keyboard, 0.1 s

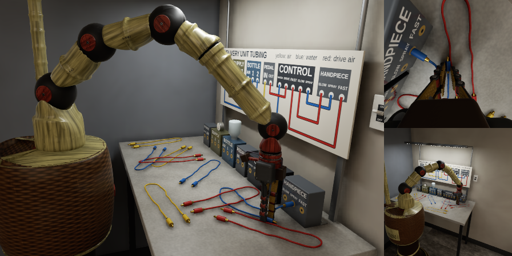R 235 492 837, 1 100 0, -59 0 -81, 13. Base. Camera 516, 0 26 97, 100 -2 0

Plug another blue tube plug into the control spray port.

> a7 r5 w5 x13
